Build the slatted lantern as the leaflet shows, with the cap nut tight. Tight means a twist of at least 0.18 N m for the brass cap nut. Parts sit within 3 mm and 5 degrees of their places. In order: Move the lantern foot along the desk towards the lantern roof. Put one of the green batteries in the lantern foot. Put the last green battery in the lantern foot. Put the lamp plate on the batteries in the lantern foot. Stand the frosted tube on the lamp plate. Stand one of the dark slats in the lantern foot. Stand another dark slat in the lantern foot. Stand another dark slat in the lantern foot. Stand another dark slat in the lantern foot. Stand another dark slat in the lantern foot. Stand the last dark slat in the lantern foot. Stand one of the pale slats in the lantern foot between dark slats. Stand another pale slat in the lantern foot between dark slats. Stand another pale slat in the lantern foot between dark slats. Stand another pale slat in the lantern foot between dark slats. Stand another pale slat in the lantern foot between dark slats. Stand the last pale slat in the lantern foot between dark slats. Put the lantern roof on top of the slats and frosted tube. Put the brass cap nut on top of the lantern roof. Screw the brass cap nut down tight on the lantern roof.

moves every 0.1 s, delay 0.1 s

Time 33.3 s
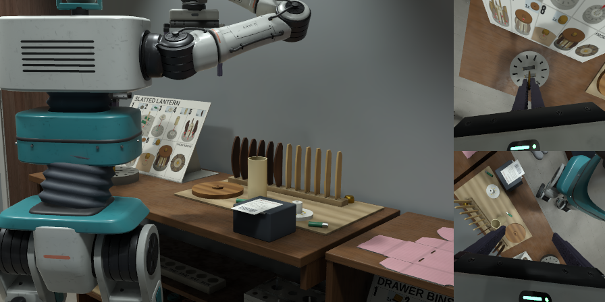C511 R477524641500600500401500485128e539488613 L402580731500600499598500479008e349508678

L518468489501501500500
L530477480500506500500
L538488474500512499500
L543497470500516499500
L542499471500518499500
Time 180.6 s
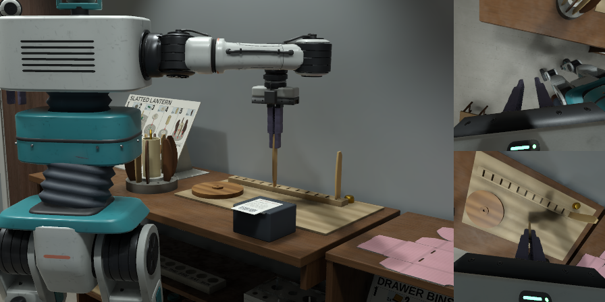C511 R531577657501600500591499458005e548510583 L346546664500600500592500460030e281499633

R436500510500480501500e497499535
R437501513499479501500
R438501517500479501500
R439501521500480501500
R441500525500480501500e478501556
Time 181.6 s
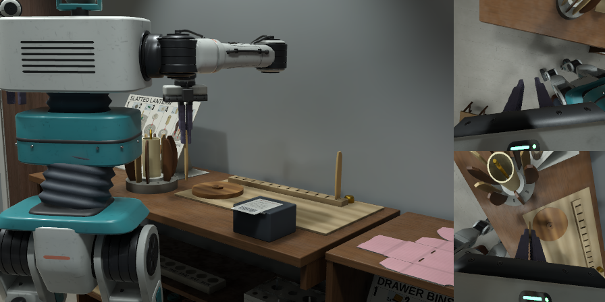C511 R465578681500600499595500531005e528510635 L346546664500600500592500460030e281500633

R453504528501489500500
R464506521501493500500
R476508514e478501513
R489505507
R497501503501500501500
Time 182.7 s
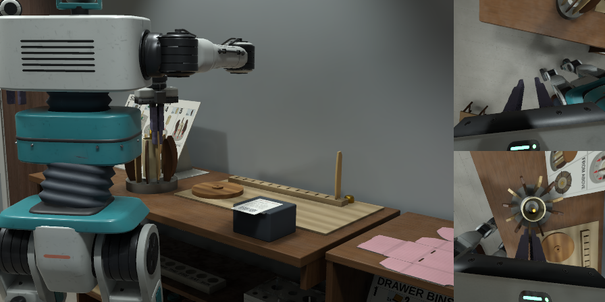C511 R444581692500600501590500544005e508512651 L346546664500600500592500460030e281499632

R500506500
R500507500
R500509500
R500511500
R500510500
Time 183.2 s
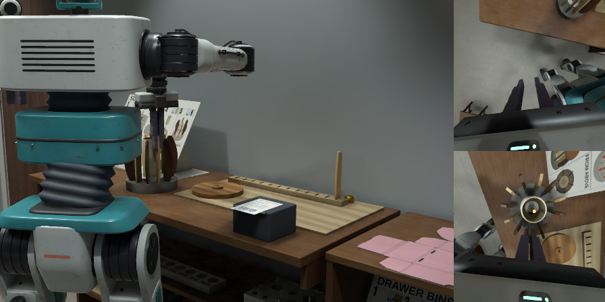C511 R444585692500600501590500544005e507514651 L346546664500600500592500460030e281499632

R500508500
R500505500
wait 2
R500500500500500500510
R500500500500500500507
hold
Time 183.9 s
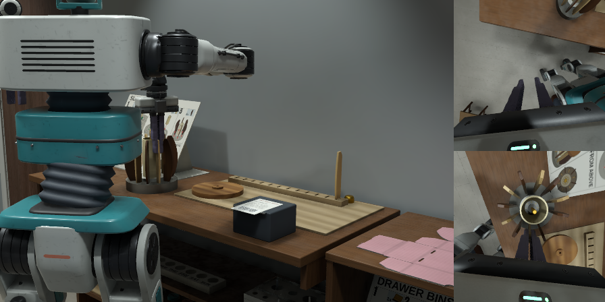C511 R444588693500600501590500544005e507516651 L346546664500600500592500460030e281499632

hold
hold
hold
R500487500500500500506
R500475500
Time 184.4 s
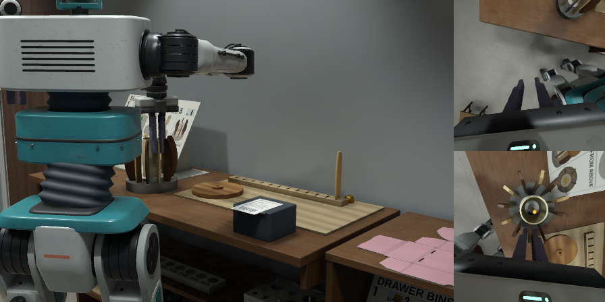C511 R444588693500600501590500544012e507516651 L346546664500600500592500460030e281499632

R500470500
R502470499499500500505
R509471497
R518474495e514485492 Le500501500
R530479491500503500500e525487484
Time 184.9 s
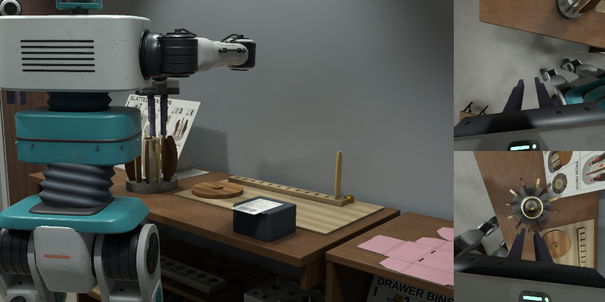C511 R446573692500600500590500544023e509509650 L346546664500600500592500460030e281499632

R542484487500506500500e534492476
R552490484500509500500
R558495482499512499500
R560498481499515499500
R560499482499517500500
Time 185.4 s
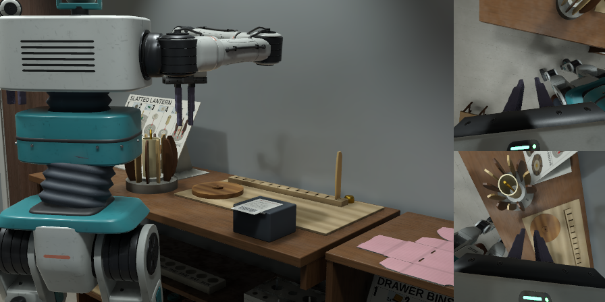C511 R470565684500600501595500531023e527505636 L346546664500600500592500460030e281499632

R560500482499519500500
R560501481499520500500e526499453
R561501481500520499500
R561500481500520499500
R560500482499521499500
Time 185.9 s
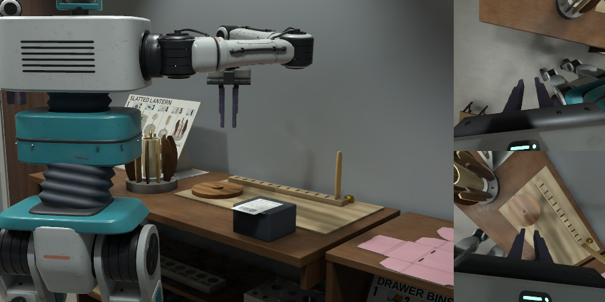C511 R504565674499600501600501496023e543506610 L346546664500600500592500460030e281500632

R560500482499521499500
R561500482500520499500
R561500481500520500500
R561500481500519500500
R560500482500517499500
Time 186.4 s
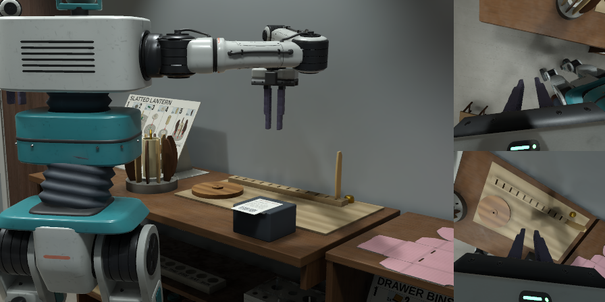C511 R537565664499600500590501457023e548508590 L346546664500600500592500460030e281499632

R558502483499515499500
R555505483499513499500
R550509484500510499500
R545514487500507499500
R535520490
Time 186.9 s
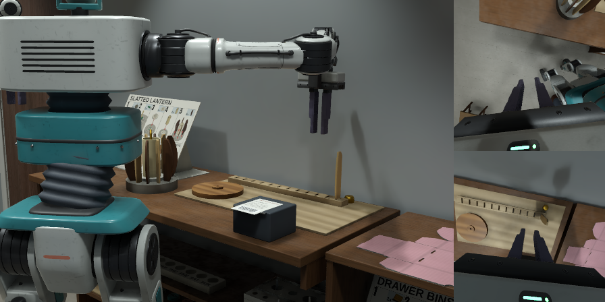C511 R568567654499600500576501435023e548508582 L346546664500600500592500460030e281499632

R524525493
R514530496
R506534499
R502533500
R500527501
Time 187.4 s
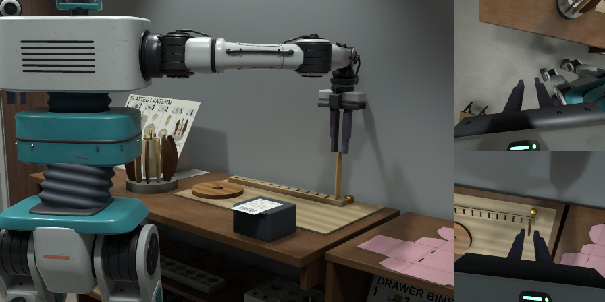C511 R580582650499600499574500433023e548510583 L346546664500600500592500460030e281499632

R500515500
hold
R499500500
hold
R500500500500500500477
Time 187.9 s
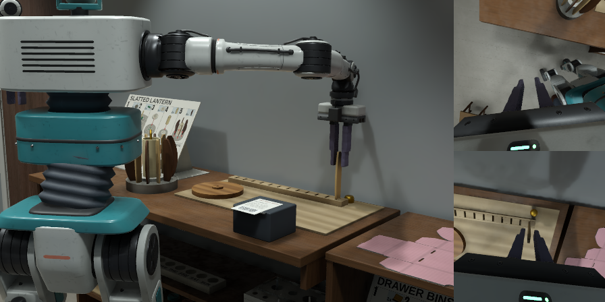C511 R580589650500600500574500433023e548511583 L346546664500600500592500460030e281499632

hold
hold
hold
hold
hold
hold
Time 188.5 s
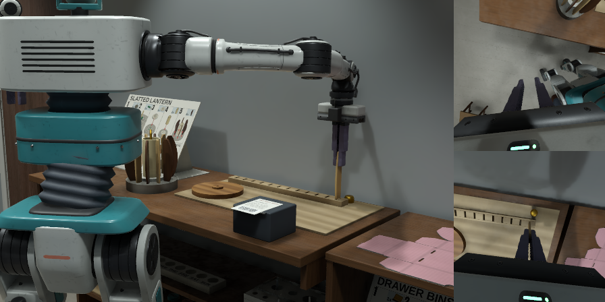C511 R580589650500600500574500433005e548511583 L346546664500600500592500460030e281499632

hold
R500487501
R497476502
R487476505500499500500
R474482511500496500500
R459488518500489500500
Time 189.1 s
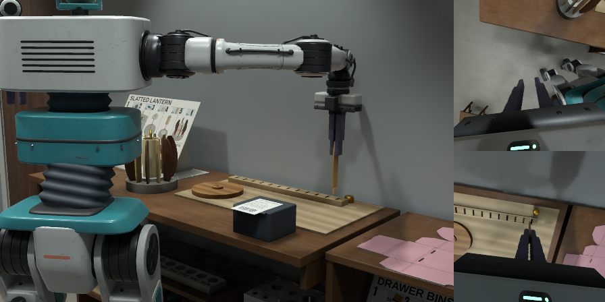C511 R576580652500600500575500434005e548510582 L346546664500600500592500460030e281499632

R448492523500481500500
R442496525500475501500
R441499525500472501500
R441500525500469501500
R441500526499466501500e497501530
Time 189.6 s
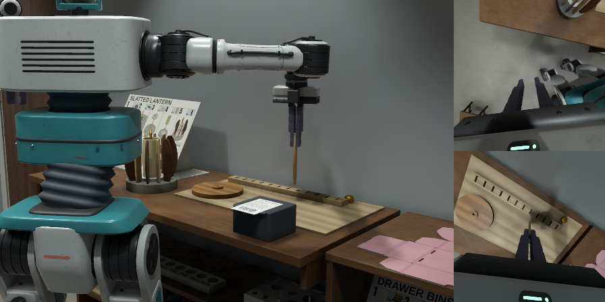C511 R547577665501600500596499471005e548511588 L346546664500600500592500460030e281499632

R441501526499463501500
R441500526500462501500
R441501525500462501500
R441500525501461500500
R441500525501461500500e482501542
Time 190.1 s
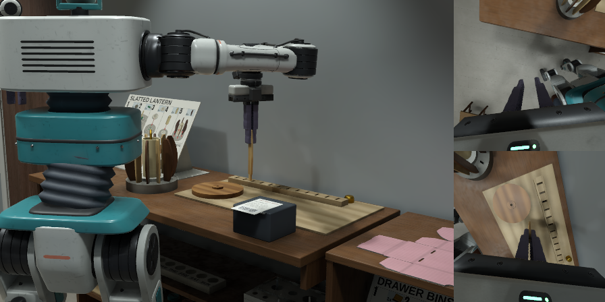C511 R514578679500600499591500541005e544513608 L346546664500600500592500460030e281499632

R441501525500463500500
R441500526500464501500
R441500526500465501500
R442501526501468501500
R442501525501471500500e461500538
